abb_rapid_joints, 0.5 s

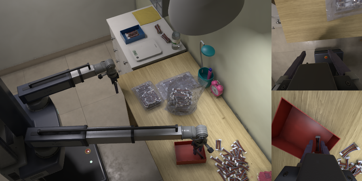R joints 22 231 231 0 -90 -122, 851 -491 776, 0 0 -100, 99 17 0, 27. L joints 0 41 69 0 -90 0, 560 170 776, 0 0 -100, 0 -100 0, 80. Torso joints 525. Camera 376 -1064 2342, 16 58 -80, 93 -36 -8
T_ROB_R: MoveAbsJ [21.9,230.6,230.6,0.1,-89.7,-121.7], vmax, fine, tool0;
T_ROB_R: g_MoveTo 27.4;
T_ROB_L: MoveAbsJ [0.0,40.9,68.8,0.0,-90.0,0.0], vmax, fine, tool0;
T_ROB_L: g_MoveTo 80.0;
Set_torso [525.5];

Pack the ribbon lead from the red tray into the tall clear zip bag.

T_ROB_L: MoveAbsJ [-0.1,41.1,68.9,0.0,-90.0,0.1], vmax, fine, tool0;
Set_torso [515.1];
